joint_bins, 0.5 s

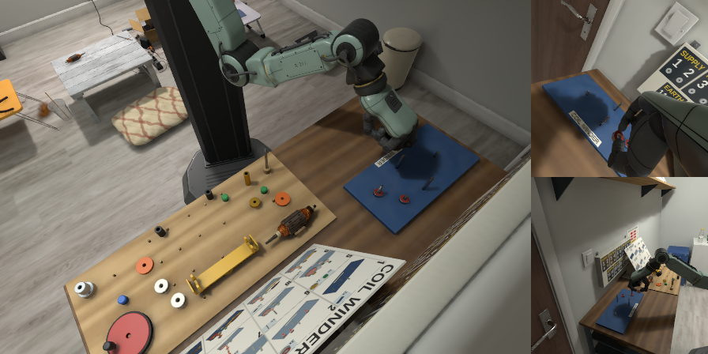R joints -41 19 105 -2 -88 3, 523 395 107, -1 -1 -100, 80 60 -1, 7, tips 22 37 129, 24 73 131, 8 53 78, -13 50 69. Torso joints 697. Base. Camera 902 35 673, -54 9 -84, 23 97 -5

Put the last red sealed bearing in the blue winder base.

101 169 52 117 162 147 0 128 128 128 128 128 128 128 128 128 128 128 128 128 128 128 128
